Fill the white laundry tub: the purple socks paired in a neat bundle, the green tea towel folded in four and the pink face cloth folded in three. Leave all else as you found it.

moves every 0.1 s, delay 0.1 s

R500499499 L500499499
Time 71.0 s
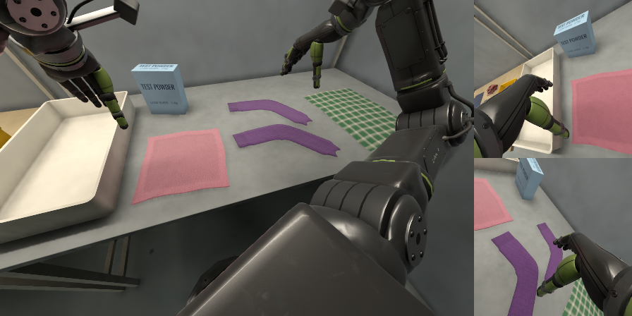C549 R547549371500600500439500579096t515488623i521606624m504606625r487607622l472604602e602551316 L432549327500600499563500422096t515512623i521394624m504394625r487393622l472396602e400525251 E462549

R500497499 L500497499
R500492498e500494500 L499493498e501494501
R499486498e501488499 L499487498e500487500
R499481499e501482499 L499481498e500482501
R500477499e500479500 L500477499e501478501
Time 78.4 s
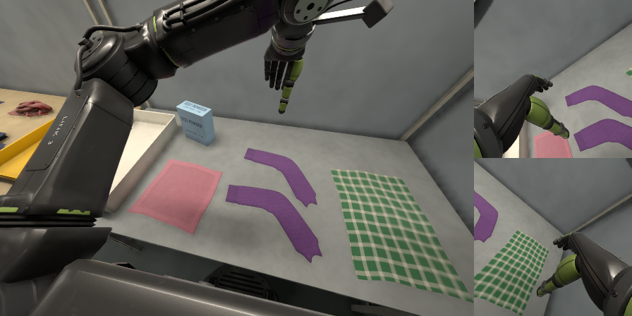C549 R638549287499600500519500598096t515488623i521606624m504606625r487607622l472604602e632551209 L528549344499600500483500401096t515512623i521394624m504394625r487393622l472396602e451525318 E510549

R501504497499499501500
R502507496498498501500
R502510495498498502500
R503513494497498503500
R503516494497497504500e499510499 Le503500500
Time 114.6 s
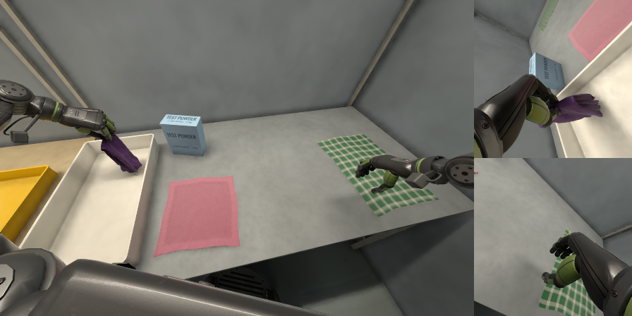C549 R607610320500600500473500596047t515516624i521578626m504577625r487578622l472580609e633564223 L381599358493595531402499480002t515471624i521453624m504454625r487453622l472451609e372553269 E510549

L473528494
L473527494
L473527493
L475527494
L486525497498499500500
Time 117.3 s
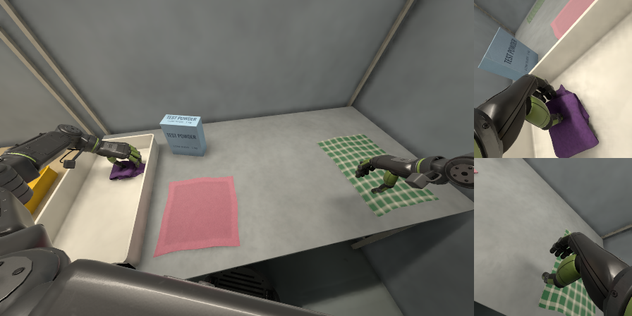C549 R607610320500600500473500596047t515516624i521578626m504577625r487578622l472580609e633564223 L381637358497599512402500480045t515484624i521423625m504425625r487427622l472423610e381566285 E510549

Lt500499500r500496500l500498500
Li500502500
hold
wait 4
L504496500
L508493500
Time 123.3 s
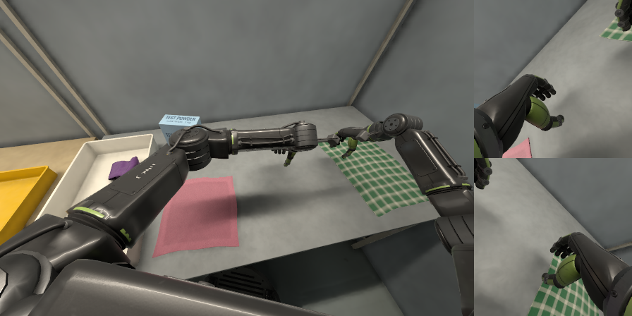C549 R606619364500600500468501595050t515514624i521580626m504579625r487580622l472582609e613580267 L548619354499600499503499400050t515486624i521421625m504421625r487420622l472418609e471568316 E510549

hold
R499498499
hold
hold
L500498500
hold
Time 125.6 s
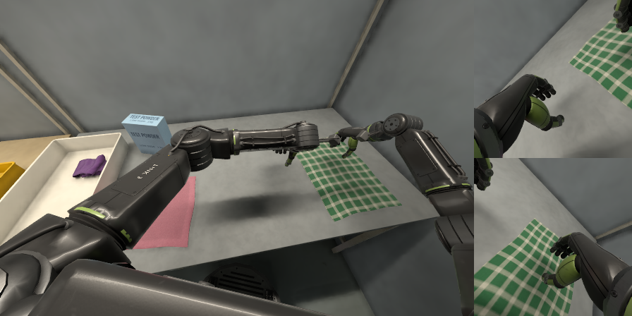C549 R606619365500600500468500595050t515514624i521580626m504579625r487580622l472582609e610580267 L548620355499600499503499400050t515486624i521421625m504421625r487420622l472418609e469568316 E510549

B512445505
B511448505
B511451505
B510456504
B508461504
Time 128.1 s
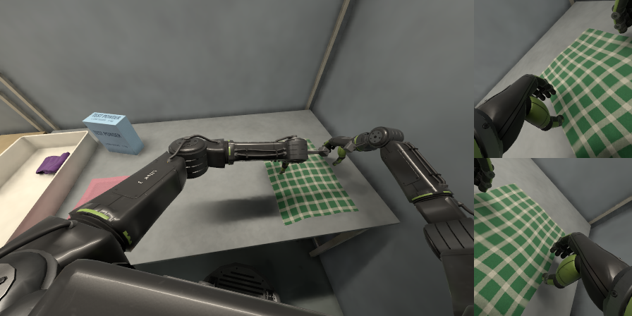C549 R601631364500600499467501594050t515514624i521580626m504579625r487580622l472582609e611585266 L544632353500600499504499400050t515486624i521421625m504421625r487420622l472418609e469575315 E510549

hold
R499499499
hold
R499500499 L499500500
R499507499 L498508501
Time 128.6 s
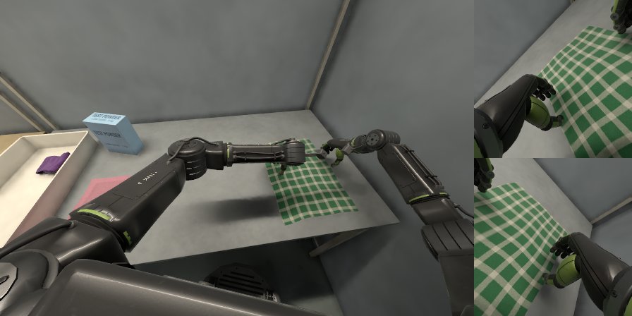C549 R600633364500600500467501594050t515514624i521580626m504579625r487580622l472582609e611586266 L544633353500600499504499400050t515486624i521421625m504421625r487420622l472418609e468576315 E510549

R499516499500501500500 L498516501
R499519500 L498518501
R499517500 L499516501
R499514499 L499514500
R499511498 L499512499
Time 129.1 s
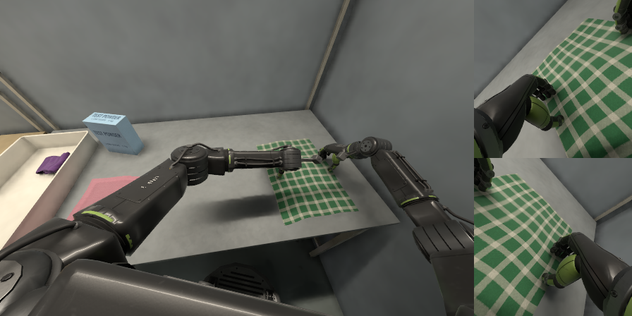C549 R600642364500600499468501595050t515514624i521580626m504579625r487580622l472582609e609589266 L543642354500600499504499400050t515486624i521421625m504421625r487420622l472418609e469580313 E510549

R499507499 L499507499
R499504499 L499504499
hold
R499504499i501500500 L499503499
Lm500500501
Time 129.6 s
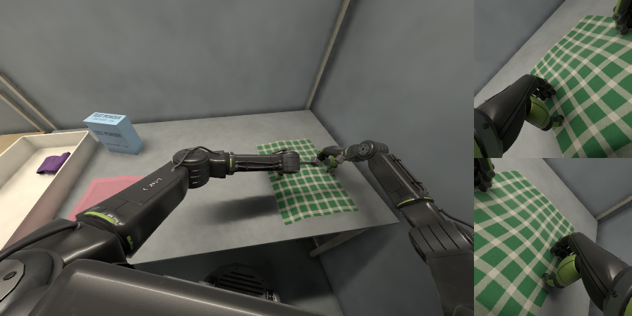C549 R601644364500600500468500595050t515514624i520579626m504579625r487580622l472582609e608591267 L544645354500600500504500400050t515486624i521421625m504421625r487420622l472418609e470582313 E510549

Rm501501501
Rt500501500
Rm500502501
Rt500506500i500495500m500496500r500495500l500495500 Lt500495501i500504501m500504501r500505500l500504500
Rm500495500 L499503498500500500500t500495500
R499503498i500495500r500495500l500495500 Lt500495500i500505500m500505500r500505500l500504500
Rt500505500i500495500m500495500r500495500l500495500 Lt500495500i500507500m500505500r500505500l500504500
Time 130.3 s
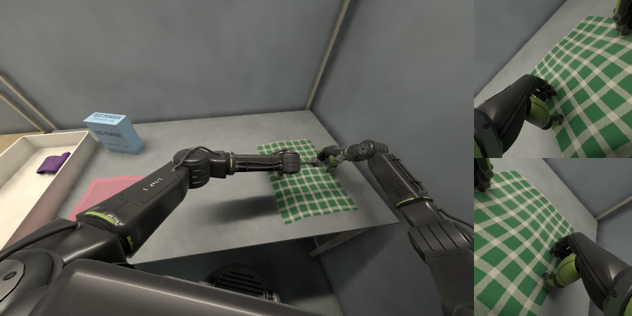C549 R601644365500600500468500595044t515516625i521575625m504575625r487576622l472577609e608591268 L544644355500600501503501400045t514484625i521424626m504424625r487425622l472422609e470582313 E510549

Rt500505500i500495500m500495500r500495500l500495500 Lt501495500i500507500m500505500r500506500l500504500
Ri500495500m500495500r500495500l500495500 L498503499t501495500i500506500m500505500r500505500l500504500
Rt500505500i500495500m500495500r500495500l500495500 Lt501495500i500507500m500505500r500506500l500504500
Rt500506500i500495500m500495500r500495500l500495500 Lt500495500i500507500m500505500r500506500l500505500
Ri500494500m500495500r500495500l500495500 Lt500495500i500507500m500505500r500506500l500505500
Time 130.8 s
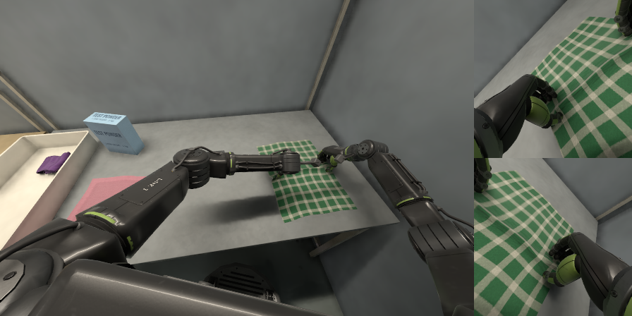C549 R601644365500600500468500595034t515519625i521569626m504568625r487568622l472570609e608591267 L544644355500600501503501400033t515479625i521431626m504431625r487433622l472428609e470582313 E510549

Rt501507500i500494500m500495500r500495500l501494500 L498503498t500494500i500508499m500505500r500506500l500505500
Rt501507500i500494500m500495500r500495500l501494500 Lt500494500i500508499m500505500r500506500l500505500
Rt501507500i500494500m500495500r500495500l500495500 Lt500494500i500508499m500505500r500506500l500506500
Rt500508499i500494499m500495500r500495500l500495500 L497503499t501493500i500506500m500505500r500506500l500506500
Rt500508499i500493499m500495500r500495500l500495500 Lt501493499i500505500m500505500r500506500l500506500
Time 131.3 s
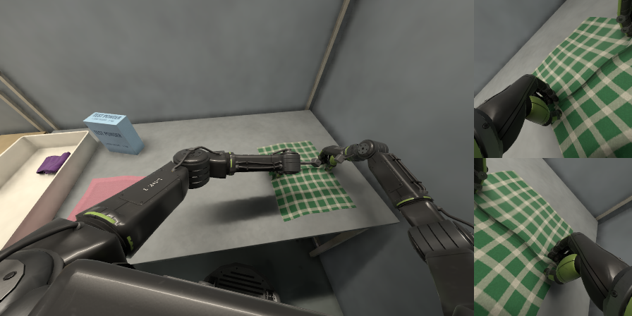C549 R601644365500600500468500595020t515526625i521562626m504560625r487561622l472562609e608591268 L544644354500600500503500400017t514473625i521442625m504439625r487442622l472436609e470582313 E510549

R499503499i500494500m500495500r500495500l500495500 Lt501492499i500505500m500505500r500506500l500506500
Rt500506500m500495500r500494500l500495500 Lt500493500i500506500m500505500r500506500l500506500
Rt500506500i500495500m500495500r500494500l500495500 Lt500494500i500506500m500505500r500506499l501506500
Rt500506500i500494500m500495500r500494500l500494500 Lt500498500i500506499m500505500l501506500
Rt501507500i500494500m500495500r500494500l500494500 Lt500499499i500505499m500506500r500503500l500506500
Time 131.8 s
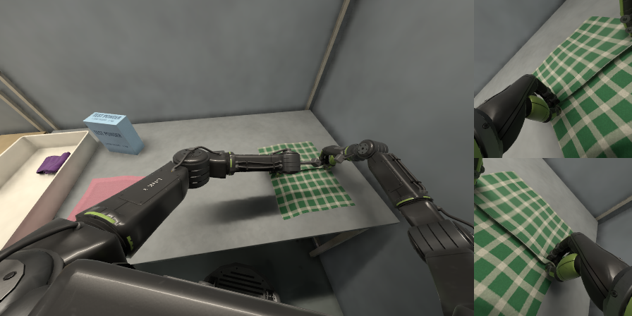C549 R601644365500600500468500595006t514533625i521554626m504553625r487552622l472554609e608590268 L544644354500600500503500400004t515467625i521450626m504446626r487451622l472445610e470582313 E510549

R500504498t501507500i500494499m500495500 Lm500506500l500505500
Rt501504499i499497499m500499499 Lm500506499
R500504498t502522492i498488495m500494497 Lt501487497i499504499m500502499
Rt505538481i497479490m501489494 Lt503470488i498512494m501505496
Rt507547472i497473485m501486492 Lt505456477i497521489m501509493
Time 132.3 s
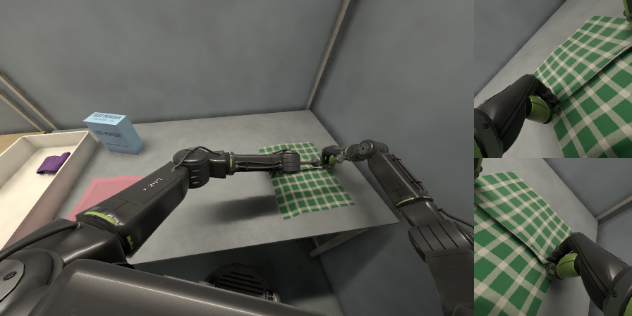C549 R601644365500600500468500595000t514535625i521550626m504551626r487547622l472549609e608590268 L544644354500600501503501400000t516466625i521452625m504450625r487453622l472451610e470582313 E510549

Lt506454473i497524487m501511493
hold
Lm501507497
L498502500t506455473i496525486
Lt506454473m500508496
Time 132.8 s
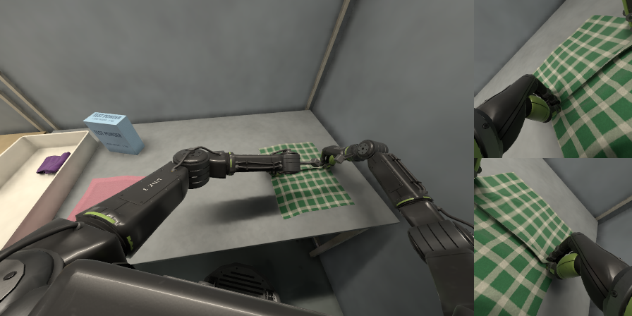C549 R601644365500600500467500595000t515537624i521550626m504550625r487547622l472549609e608591268 L544645354500600500503500400000t516464624i521452625m504455622r487453622l472451610e470582313 E510549

R499499499500501500500 L497498501500501501500
R497492500 L495491503
R495480502501502500500 L493479507501502500500
R491464503502504500500 L490465511502504500500
R488455504502505500500 L486456514502505500500
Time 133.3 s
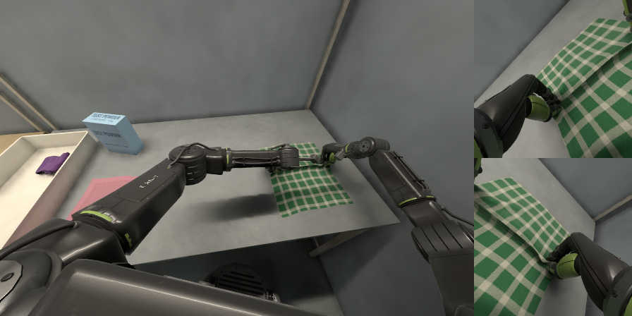C549 R599639365500600501470499595000t515538624i521551626m504549625r487547622l472549609e608590266 L542639356500600501501501400000t517463624i522451625m506455623r487453622l472451610e467580313 E510549

R488452505501505500500 L485452515502505500500e482475512
R488451506501505500500 L486451516502505500500e484472511
R488451506502506500500 L487451517501506500500e486474509
R488451506502506500500 L486452517501506500500e485476507
R488450506502505500500 L486451517502505500500e488475506
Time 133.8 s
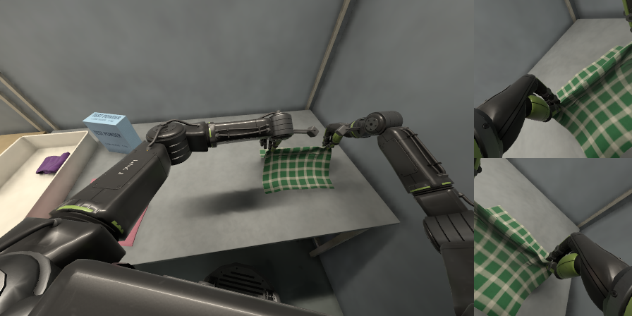C549 R593613368500600504480496598000t515538624i521551626m504549625r487547622l472549609e611583269 L535613366500600504490504401000t517463624i522451625m506455623r487453622l472451610e458567320 E510549

R488450506502505500500 L486450516502505501500e489476504
R487451505502505500500 L485451515502506501500e489477503
R488464497503505500500 L486464506503505500500e486483502
R491492482505504500500 L489492489505503500500
R495517470506502500500 L492516475507502500500
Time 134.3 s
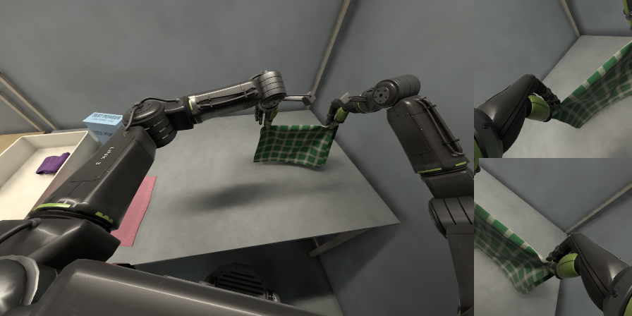C549 R587591370501600509489491599000t515538624i521551626m504549625r487547622l472549609e610574275 L529591372500600509481509402000t517463624i522450625m506455623r487453622l472451610e451555322 E510549

R497528467506500500500 L495528470507501500500
R498532469506500500500 L497532470506500500500
R498533470505500499500 L497533470505500499500
R498533470505500499500 L496533471505500499500e496518497
R497533470505500500500 L496532471505500500500
